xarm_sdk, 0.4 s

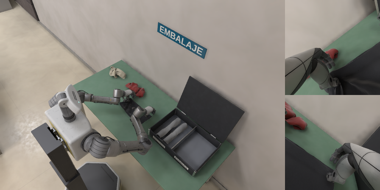R 730 -32 24, 21 0 -98, 98 -1 21, 40, tips 14 23 134, 25 79 135, 7 79 135, -11 79 131. L 732 224 24, 21 0 -98, -98 1 -21, 40, tips 14 -22 134, 24 -79 135, 6 -79 135, -12 -79 132. Base. Camera -154 -811 1603, 47 47 -75, 72 -69 2
right.set_servo_cartesian([730.1, -32.0, 23.6, 168.1, -0.1, 89.7])
right.set_gripper_position(326)
right.move_thumb(14.1, 23.1, 134.0)
right.move_index(25.1, 79.1, 135.0)
right.move_middle(6.9, 79.2, 134.9)
right.move_ring(-11.3, 79.0, 131.2)
left.set_servo_cartesian([731.6, 224.3, 23.9, -168.0, 0.2, -90.6])
left.set_gripper_position(330)
left.move_thumb(14.0, -22.5, 133.8)
left.move_index(24.3, -79.2, 135.4)
left.move_middle(6.3, -78.6, 135.1)
left.move_ring(-11.6, -78.9, 131.8)
base.move(0.0, 0.0, 0.0)

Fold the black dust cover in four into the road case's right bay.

right.set_servo_cartesian([744.7, -32.2, 23.5, 167.9, -0.1, 89.6])
right.set_gripper_position(331)
right.move_thumb(13.8, 22.8, 134.2)
right.move_middle(6.4, 79.0, 134.7)
right.move_ring(-11.2, 79.1, 131.5)
left.set_servo_cartesian([746.2, 223.8, 24.3, -167.9, 0.1, -90.6])
left.set_gripper_position(322)
left.move_thumb(13.9, -23.0, 134.3)
left.move_index(24.3, -80.0, 135.8)
left.move_middle(6.4, -79.0, 135.2)
left.move_ring(-11.5, -79.1, 132.1)
